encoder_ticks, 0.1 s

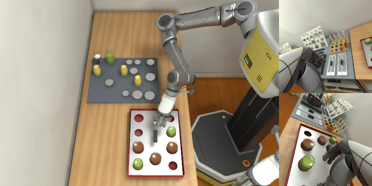R joints 59 38 -80 121 32 -62 57, 533 32 110, 0 0 -100, 69 73 0, 61, tips 12 12 134, 26 89 136, 6 89 135, -11 44 71. L joints 66 131 -65 133 -91 52 -133, 384 449 362, 0 0 -100, -95 -30 0, 104, tips 9 10 133, 25 -112 135, 6 -113 135, -11 -113 131. Torso joints 791. Base. Camera 809 595 1268, -13 -54 -83, -97 24 0
2721,2486,1133,3423,2411,1345,2694,61,12,12,134,26,89,136,6,89,135,-11,44,71,2802,3542,1308,3560,1011,2636,537,104,9,10,133,25,-112,135,6,-113,135,-11,-113,131,791,0,0,2048

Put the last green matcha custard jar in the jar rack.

2716,2573,1151,3439,2452,1393,2652,61,13,12,134,25,89,136,6,89,135,-11,44,71,2802,3543,1307,3559,1012,2635,535,104,9,10,133,25,-112,135,6,-113,135,-11,-113,131,791,0,0,2048
